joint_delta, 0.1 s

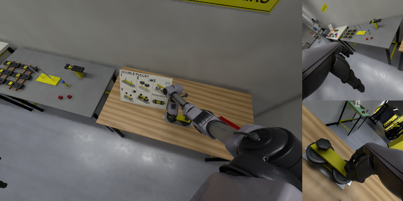R joints 14 20 55 43 -102 -143, 329 -395 967, 0 0 -100, -64 77 0, 34, tips 15 22 124, 23 72 126, 5 71 125, -11 40 66, -27 38 59. L joints 28 27 96 26 -87 3, 592 425 1312, 0 0 -100, -100 0 0, 96, tips 15 12 123, 26 -105 124, 5 -106 125, -16 -106 122, -40 -102 103. Torso joints 790. Base. Camera 205 -43 1883, 32 -30 -90, -69 -73 0

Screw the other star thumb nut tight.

R473526529580539601496t500506498i500496499m500498499r500500500l500500499 B500500500
